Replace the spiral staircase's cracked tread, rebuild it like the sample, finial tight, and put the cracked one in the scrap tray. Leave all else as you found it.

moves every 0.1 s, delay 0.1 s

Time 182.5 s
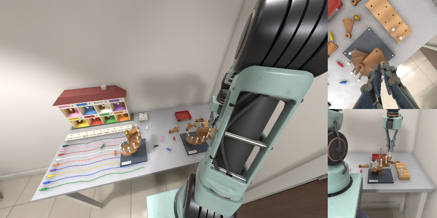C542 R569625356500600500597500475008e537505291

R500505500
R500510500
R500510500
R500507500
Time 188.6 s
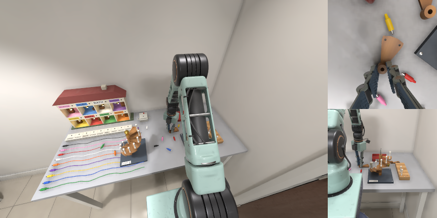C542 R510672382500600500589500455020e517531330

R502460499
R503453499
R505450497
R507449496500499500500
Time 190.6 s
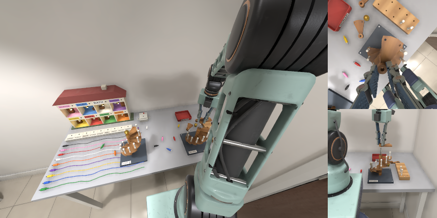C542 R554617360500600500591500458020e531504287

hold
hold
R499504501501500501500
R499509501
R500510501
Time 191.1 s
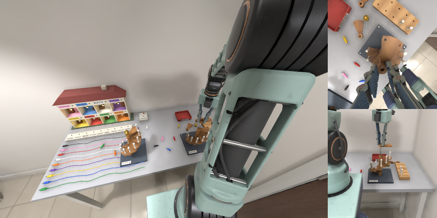C542 R554618361500600500591500458020e531504288

R500509500
hold
hold
R500500500
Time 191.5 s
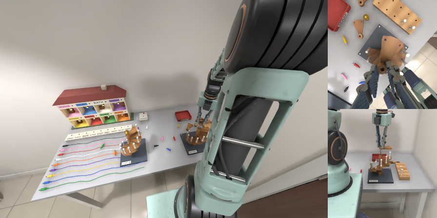C542 R554621361499600500591501458020e532504289

hold
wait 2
R500505500
R500512500
R500517500
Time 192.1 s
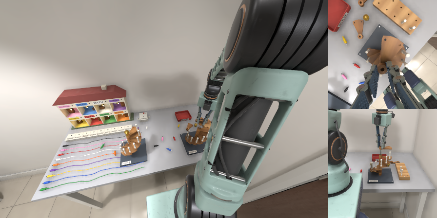C542 R554622361499600500591501458020e532504290

R499518500
R499517500
R499513500
R499507500
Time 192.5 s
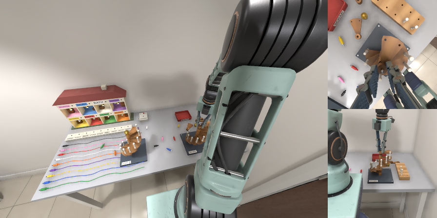C542 R554630361499600500590501457020e532506294

hold
hold
R499500500500500500516
R499499500
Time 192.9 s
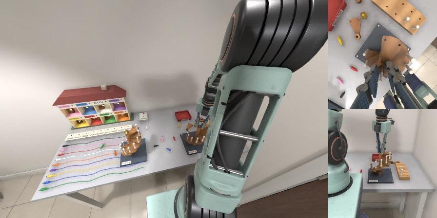C542 R554631361500600500590501457020e533506295

hold
hold
hold
hold
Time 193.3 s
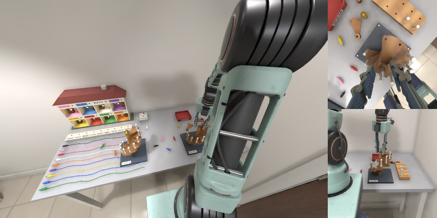C542 R554631360500600500590501457036e533506295

hold
R500491500
R500482500
R500474500500499500500
R502470500500499500488
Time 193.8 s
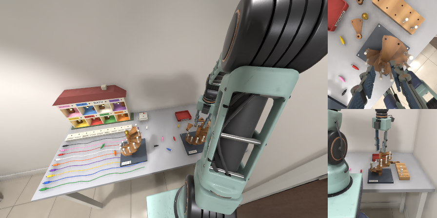C542 R554626361500600501591501458036e532505293

R507467500500498500500
R515469500500497500500
R526485500499497500500
R535503501499497500500
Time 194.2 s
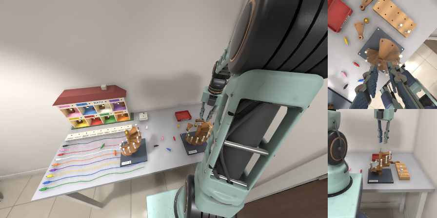C542 R558613361500600501592501461024e532503286

R540520501499497500500
R540530501500496500500
R538538500500496500500
R535542500500496500500
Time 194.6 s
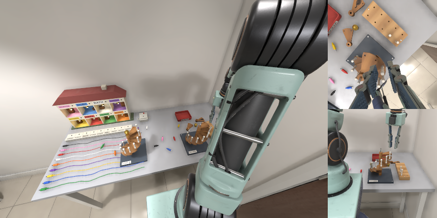C542 R575622361499600500594501466024e537506294

R530544500501496499500
R526545500501496499500
R521544500500496499500
R515541501500496499500
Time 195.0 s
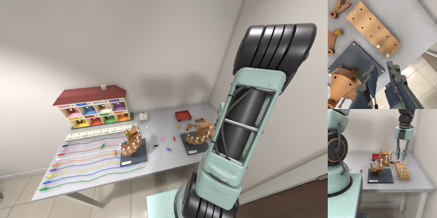C542 R588641361499600500596501472024e547514306

R508532501
R503521500501499500500
R501510500501499500500
hold
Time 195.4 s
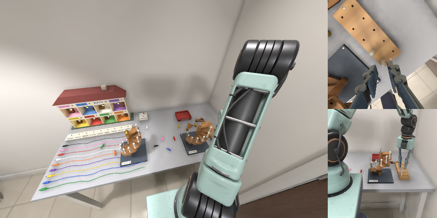C542 R591654362499600500597501475024e553520313

hold
R500506499
R500513499
R500515499
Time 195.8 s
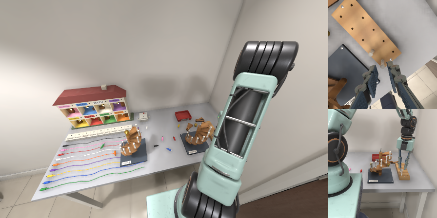C542 R591656361499600500597501475024e554521314

R499513499
R499508500
hold
R500500500
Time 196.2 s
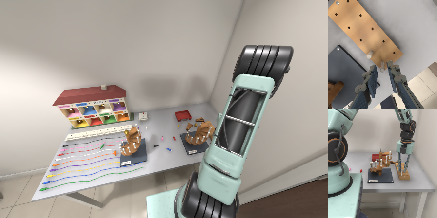C542 R591660361499600500597501475024e555524316

R500500500500500500476
hold
hold
hold
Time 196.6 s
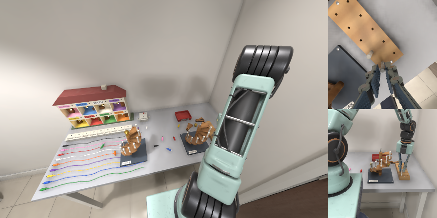C542 R591660361499600500597501475009e555524316

hold
hold
hold
hold
R500491500
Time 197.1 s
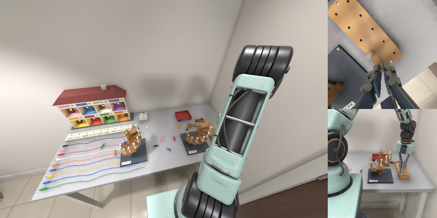C542 R591660361499600500597501475008e555524316

R500481500
R499471500
R497465500
R493458501
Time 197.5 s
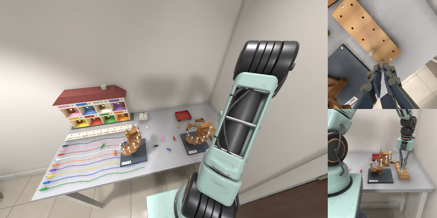C542 R591653361499600501597501475008e553520313

R488453502499500500500
R482452503
R478454504
R475456504
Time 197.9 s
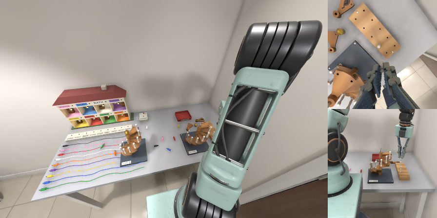C542 R586633362500600500597500475008e545512303

R473460504
R473469505
R476480504
R483494503
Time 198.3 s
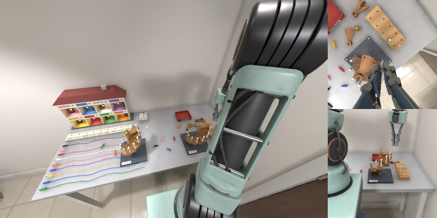C542 R574616364500600500597500475008e538506295

R490504502
R496506501
hold
hold
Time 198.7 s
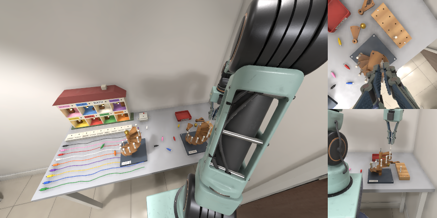C542 R569615364499600500597501475008e536506293

R500506500
R500511500
R500511500501500499500
R500507500
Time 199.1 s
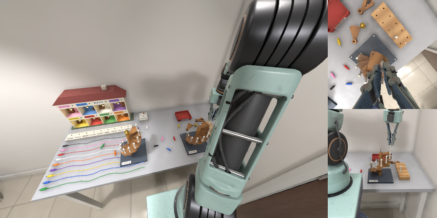C542 R569618364499600500597501475008e536506295

R500504499500500500500
hold
hold
hold
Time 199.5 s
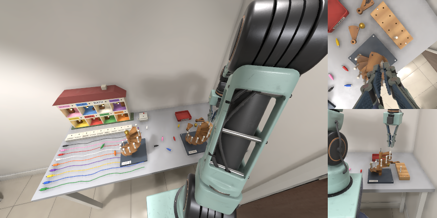C542 R569620364500600500597500475008e536507295

R500505500
R500509500
R500510500
R500508500
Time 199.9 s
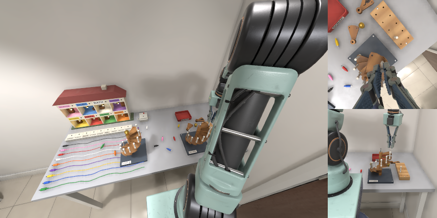C542 R569622364500600500597500475008e537507296

hold
hold
hold
R500500500500500500516
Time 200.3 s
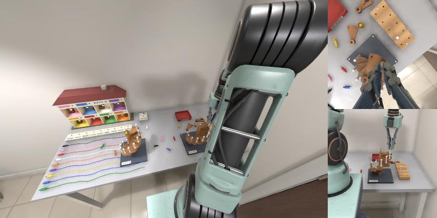C542 R569624364500600500597500475008e537507297

hold
hold
hold
hold
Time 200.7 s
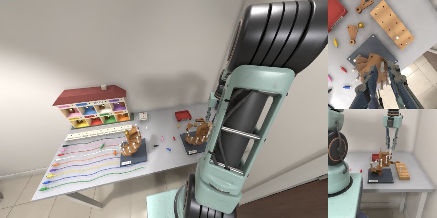C542 R569624364500600500597500475024e537507297

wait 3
R500492500
R500482500500501500500
R498472502500502500500
R496469504500503500512
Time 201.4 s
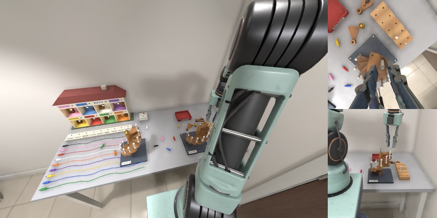C542 R569619364500600500597500474024e536507295

R492477509500504500500
R487491513500504500500
R483509519500504500500
R480525521500504500500
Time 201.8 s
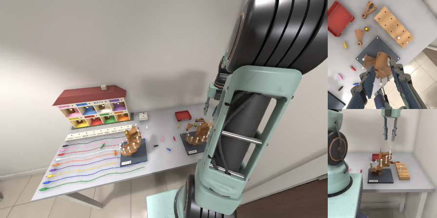C542 R565611369500600500595500469036e535506293

R480536522500505500500
R480541520500506500500
R482543519500506500500
R483544518501506500500
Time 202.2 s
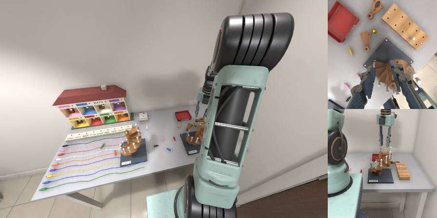C542 R556627378500600499592500461036e534511304

R484545517501506500500e501518529
R485545515501506500500
R487546514501506500500
R487545514501506500500
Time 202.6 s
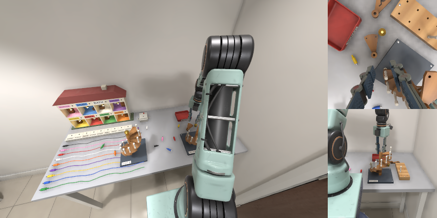C542 R549647385500600500588500453036e533519318

R489542512500505500500
R492538508500505501500
R495529505501504501500
R498519502501502500500
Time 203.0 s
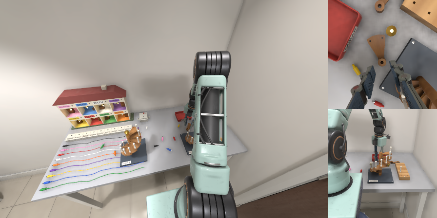C542 R545665389500600499584500446036e532530330

R499509501
R500503500
hold
hold
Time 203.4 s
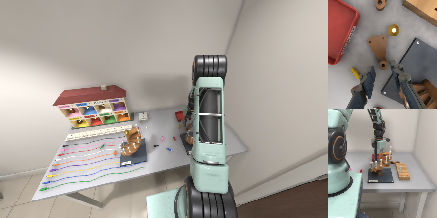C542 R545669389500600500584500445036e532533333

R501505500
R502509500
R502511500
R501511499
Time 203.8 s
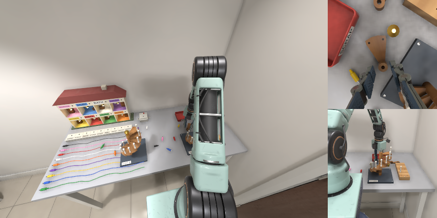C542 R545671389500600500584500445036e532534333

hold
hold
R500500500
R500500500500500500464
hold
